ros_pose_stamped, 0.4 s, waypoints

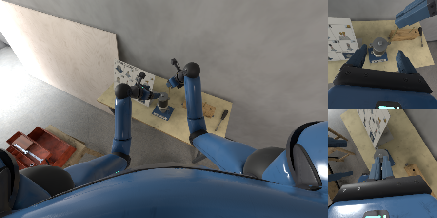R 599 -77 375, 44 36 -82, 63 -78 0, 9. L 556 28 363, 51 -54 -67, -73 -68 0, 80. Base. Camera 98 -5 922, 51 -4 -86, -7 -100 0
right_pose: {position: {x: 0.5993, y: -0.0770, z: 0.3748}, orientation: {x: -0.900, y: -0.317, z: -0.283, w: 0.101}}
right_gripper: {position: 0.0087}
left_pose: {position: {x: 0.5561, y: 0.0275, z: 0.3627}, orientation: {x: 0.839, y: -0.364, z: 0.373, w: 0.159}}
left_gripper: {position: 0.0800}
base: {forward: 0.0000, left: 0.0000, turn_left: 0.000}

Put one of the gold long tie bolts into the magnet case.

right_pose: {position: {x: 0.5986, y: -0.0769, z: 0.2964}, orientation: {x: -0.900, y: -0.317, z: -0.282, w: 0.101}}
right_gripper: {position: 0.0002}
left_pose: {position: {x: 0.5561, y: 0.0274, z: 0.3626}, orientation: {x: 0.839, y: -0.364, z: 0.373, w: 0.159}}
base: {forward: 0.0000, left: -0.0001, turn_left: 0.000}
